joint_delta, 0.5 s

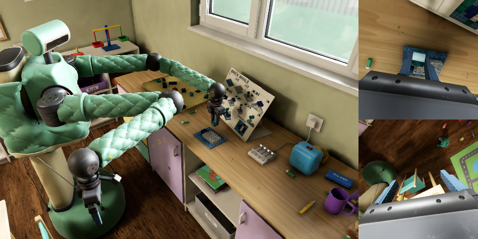R joints 94 13 78 124 81 97 43, 259 -764 959, 0 0 -100, 0 -100 0, 110. L joints 88 1 -93 62 90 -87 78, 894 -207 798, -1 1 -100, 30 -96 -1, 30. Torso joints 514. Camera 420 -1374 1712, 18 79 -58, 97 -24 -3

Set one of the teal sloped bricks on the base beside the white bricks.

R501499497501498501500500 L491447493429496515516470 T497
